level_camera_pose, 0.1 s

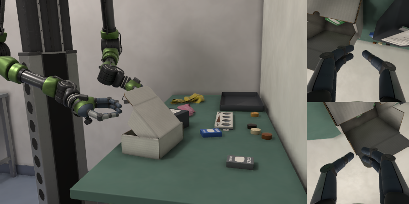R -139 223 933, 97 15 -18, 22 -35 91, 18, tips 0 -18 145, 12 17 146, -12 17 147. L -16 233 1131, 67 44 -60, 58 18 79, 20, tips 0 19 145, 12 -18 146, -12 -18 147. Base. Camera 374, -1 20 98, 100 4 0
R465556483597515482522465591018t500500500i500500500m500500500 L496558533567544440558518579020t500500500i500500500m500500500 B500500500

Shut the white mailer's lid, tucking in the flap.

R467554486597512478526449582018 L501554534559559445553523582027t500503500i500497500m500497500
